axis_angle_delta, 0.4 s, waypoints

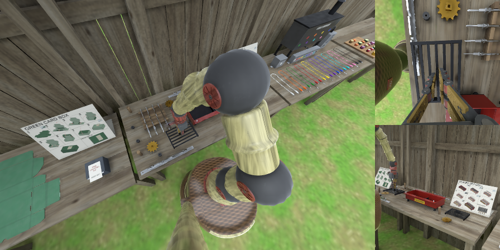R 403 154 130, 0 0 -100, 95 31 0, 8. Base. Camera 39 182 918, 46 -9 -88, -18 -98 0

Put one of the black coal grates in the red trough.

position: 5.2 -5.4 5.4; rotation: 0.97 0.07 -0.23 0.4; gripper: 0.0
